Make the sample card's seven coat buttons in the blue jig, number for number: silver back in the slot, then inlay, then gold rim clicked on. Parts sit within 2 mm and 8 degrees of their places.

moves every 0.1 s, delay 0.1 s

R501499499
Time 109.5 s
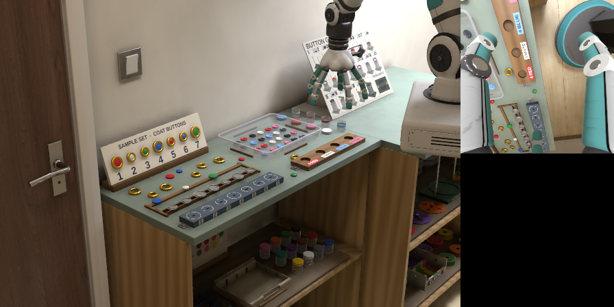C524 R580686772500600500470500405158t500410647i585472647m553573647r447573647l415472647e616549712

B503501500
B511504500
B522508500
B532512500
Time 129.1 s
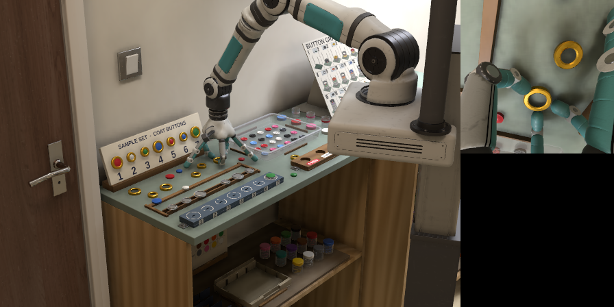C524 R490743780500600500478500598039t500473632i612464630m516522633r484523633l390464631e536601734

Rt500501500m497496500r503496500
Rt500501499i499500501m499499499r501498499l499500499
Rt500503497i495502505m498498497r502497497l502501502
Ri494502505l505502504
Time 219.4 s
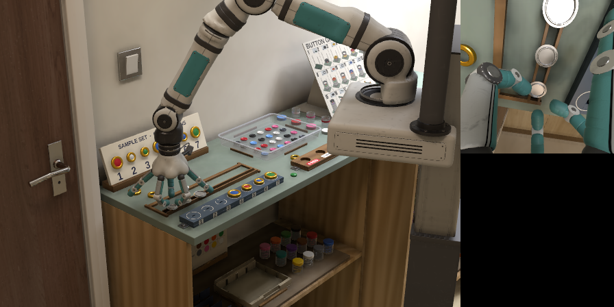C524 R458736695500600500511500401035t500474633i611464631m515520633r485521632l388463629e516589686

Ri502499498
Ri503499497
hold
R501500501
R501504501
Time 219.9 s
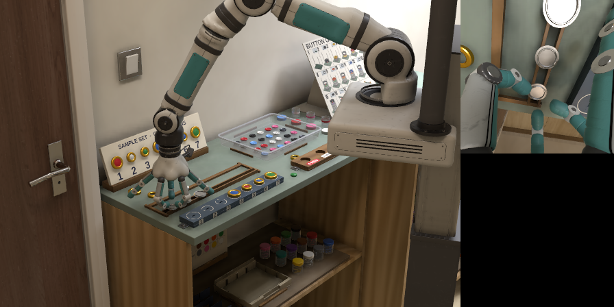C524 R458737695500600500511500401035t500474633i611464631m515521633r485521632l387463629e516590687

R501508501t500502500i502499498m499499500r501499500
R502509501t500502499i501499499m499499499r501498499l501500501
R502508501t500501500i501499499m499499500r500499500l499500500
Rt500504500m497497500r502497500
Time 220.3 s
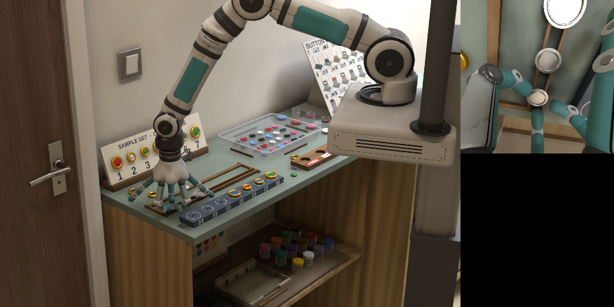C524 R458741695500600500511500401033t500476632i612463630m514520632r486520632l387463629e515593687

Rm497496500r502497500
Rt500504500m497496500r502497501
Rt500499500m497496500r502497501
Rm500499500r502497501
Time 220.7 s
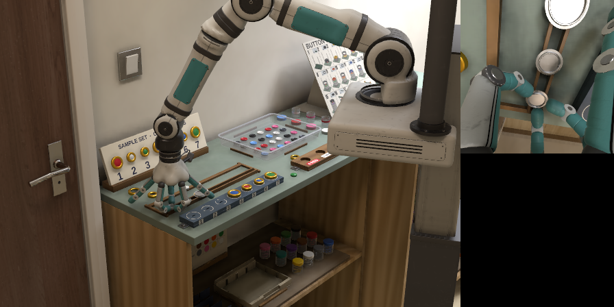C524 R458741696500600500511500401025t500478633i612463630m512516633r488517632l388464630e515593687

Rt500502499m499499499r500500499l499500499
Rt500505498i498501502m498498498r501499499l502500501
Ri495502504l504501504
R502494500i493503506m498497498r501498499l505501504
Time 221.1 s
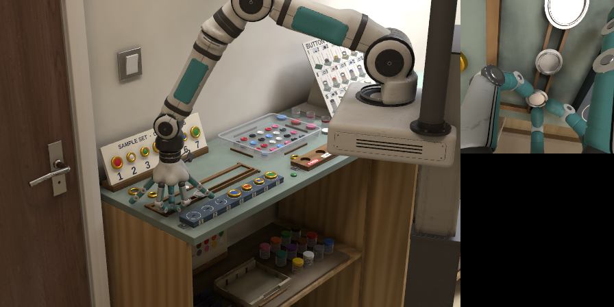C524 R458741696500600500511500401024t500478633i612463630m511516632r489516632l390464632e515593687

R502488500500501500500t500505497i494502505l505502504
R506481501500506500500i494502505m498497498l505502504
R511479502500514500500t500504498i494502505m499497499r501499499l505502504
R521485504500526500500l503501502
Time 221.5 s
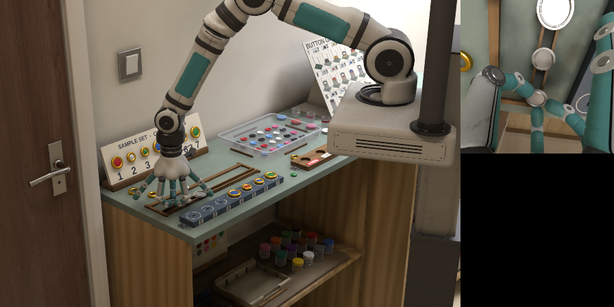C524 R459737696500600500507500400023t500479633i605466636m511516632r489516632l396466637e516590687

R529493505500538500500i499500501l501500500
R535498506500545500500i501500499m498497498r501498499
R537499507500548500500t500504497i501500499m498496497r501497498l503501502
R538499507500549500500i499500500l506502504
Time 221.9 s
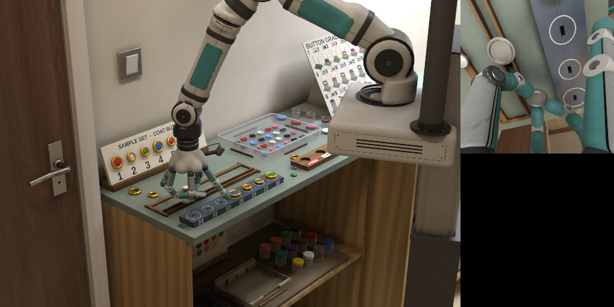C524 R472733698499600500450500414024t500479633i601467639m511516633r489516632l399467639e521582688

R537499506500549500500r502497498l507502504
R535499506500546499500
R531499505499541499500i503499498l504501502
R523502504500529500500t500505497l504501502
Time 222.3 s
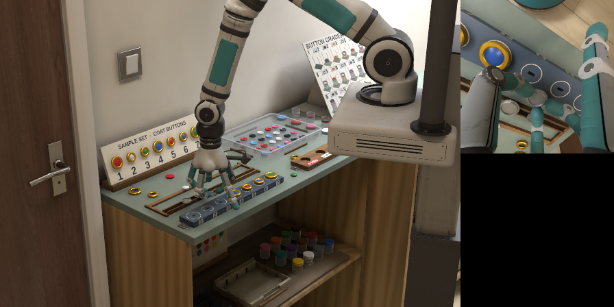C524 R487733700500600500406500466023t500479633i596469643m511516632r489516632l406469643e525576691

R514504503500517500500
R506506501500508500500
R503508500
Rl502501501
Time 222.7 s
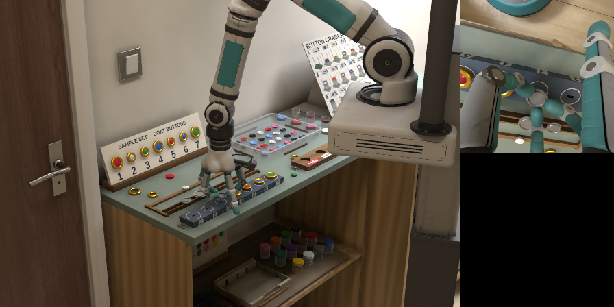C524 R492735701500600500401500489023t500479633i598468642m511516632r489516632l409470645e526576692

hold
hold
hold
R501500501
R500502501
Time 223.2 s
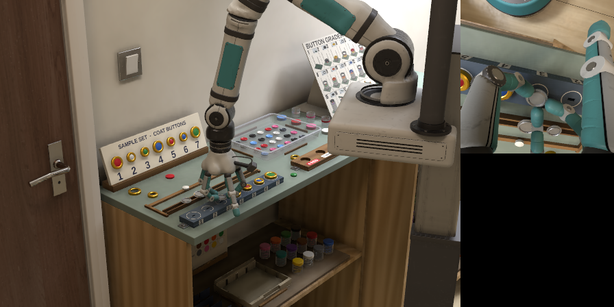C524 R492736701500600500401500489023t500479633i598468641m511516632r489516632l411471645e525577692

R500503501
R500504501
R500504501
R501504500
